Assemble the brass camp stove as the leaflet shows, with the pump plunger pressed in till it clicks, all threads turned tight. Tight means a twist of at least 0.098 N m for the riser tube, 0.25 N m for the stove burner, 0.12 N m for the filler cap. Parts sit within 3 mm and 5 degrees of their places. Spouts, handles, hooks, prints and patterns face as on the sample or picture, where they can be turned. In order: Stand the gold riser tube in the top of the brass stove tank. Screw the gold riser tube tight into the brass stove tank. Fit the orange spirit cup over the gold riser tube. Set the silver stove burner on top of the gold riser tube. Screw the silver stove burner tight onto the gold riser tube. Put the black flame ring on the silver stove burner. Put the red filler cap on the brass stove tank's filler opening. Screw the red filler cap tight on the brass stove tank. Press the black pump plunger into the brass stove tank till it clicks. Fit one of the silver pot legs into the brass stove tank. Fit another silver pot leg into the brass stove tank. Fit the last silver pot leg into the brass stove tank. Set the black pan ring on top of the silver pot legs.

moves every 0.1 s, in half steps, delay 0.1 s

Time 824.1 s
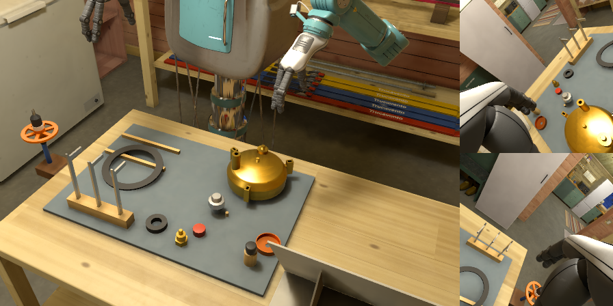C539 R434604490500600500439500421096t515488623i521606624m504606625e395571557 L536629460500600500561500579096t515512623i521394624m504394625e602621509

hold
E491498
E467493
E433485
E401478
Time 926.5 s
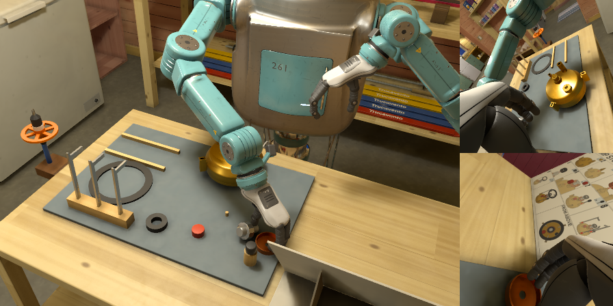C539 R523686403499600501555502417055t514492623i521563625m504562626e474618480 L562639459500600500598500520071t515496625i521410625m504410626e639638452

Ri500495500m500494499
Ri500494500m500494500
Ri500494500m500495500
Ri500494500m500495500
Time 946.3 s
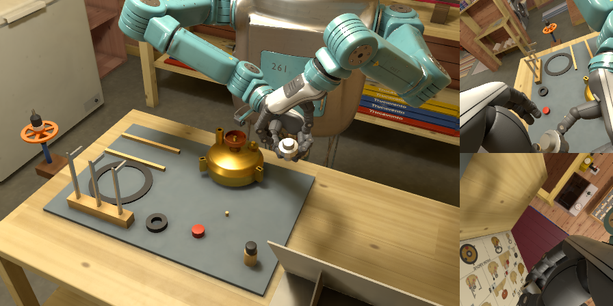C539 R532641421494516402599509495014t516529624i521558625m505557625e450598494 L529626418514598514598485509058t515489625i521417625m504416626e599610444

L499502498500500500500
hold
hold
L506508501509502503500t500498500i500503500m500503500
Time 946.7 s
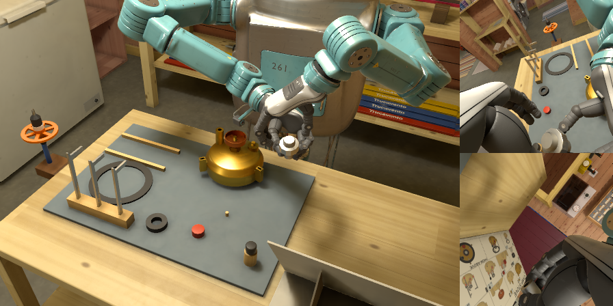C539 R532640421494516402599510495014t516529624i521558625m505557625e451598494 L529626418514598515598485509058t515489625i521417625m504416626e598610444

L509518503519504507500t500496500i500505500m500505500
L509526503m500505500
L508528505506500501500t500496500i500505500m500505500
L505524504t500496500i500505500m500506500
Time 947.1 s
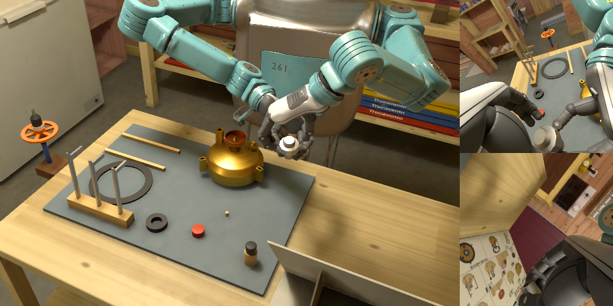C539 R532641421494516402599510495014t516529624i521558625m505557625e451598494 L530631419511597523599487506048t515485625i521423626m504422626e600614444

L502518503i500505500m500506500
L501510502501502502500t500496500i500505500m500506500
Rt501523492 L501502502501504502500t500495500i500505500m500506500
L500498500500502500500i500505500m500506500
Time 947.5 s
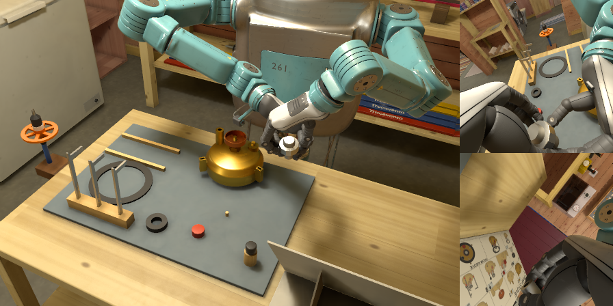C539 R532641421494516402599510495014t515529624i521558625m505557625e451598494 L531633420511597523599488505038t515481625i521428626m504428626e601616444

L500500500499498498500t500495500i500506500m500501500
Lt500498499i500501499m500502499
L500500500500498500500t500492498i500504499m500503498
R500500500 Lt501486497i499508498m500506498
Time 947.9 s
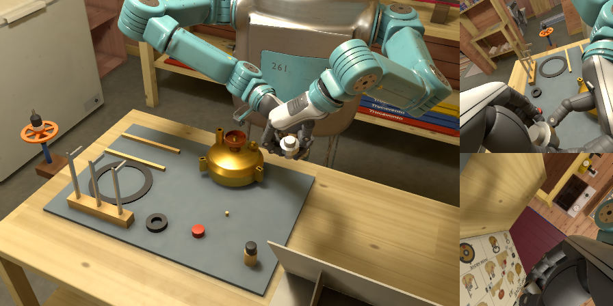C539 R532640421494516402599510495014t515529624i521558625m505557625e451598494 L531633420511597523599487506034t515479624i521430625m504430625e601616444

Lt501487497
Lt501488498
R500500500499500498500t501512497i500493497m500495498
R500500500499500496500t500501500i500499500m500499500
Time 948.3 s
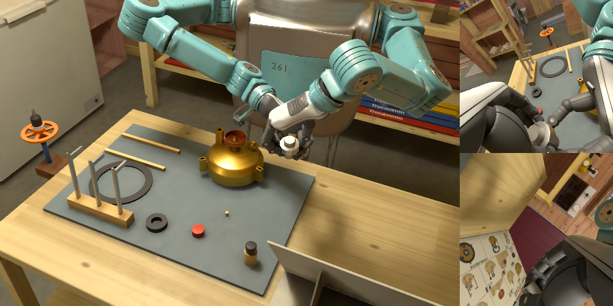C539 R532640421494516401599509495014t515529624i521559625m505557625e450599494 L531633420511597523599487506033t515479624i521431625m504430625e601616444

Rt500499500i500501500m500501500
R500500500t500499500i500502500m500502500
R501500504501500502500t500499500i500502500m500502500
R499498510501500504500t500498500i500502500m500503500
